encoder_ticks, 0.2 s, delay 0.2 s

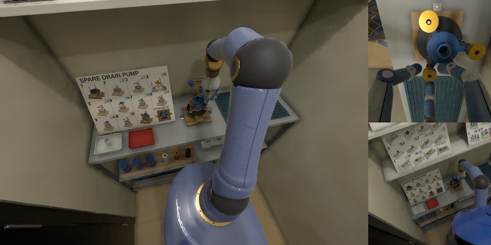R joints 14 20 6 99 -2 61 21, 506 -75 147, 0 0 -100, 88 -47 0, 32, tips 0 -24 147, 21 12 147, -21 12 146. Torso joints 511. Base. Head -11 55. Camera 11 137 675, 57 -11 -82, -18 -98 0
2211,2281,2116,3170,2021,2743,2282,32,0,-24,147,21,12,147,-21,12,146,511,0,0,2048,1928,2669

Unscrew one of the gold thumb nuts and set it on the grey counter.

2120,2282,2006,3168,2061,2744,2839,33,0,-23,147,21,12,147,-21,12,146,511,0,0,2048,1928,2669
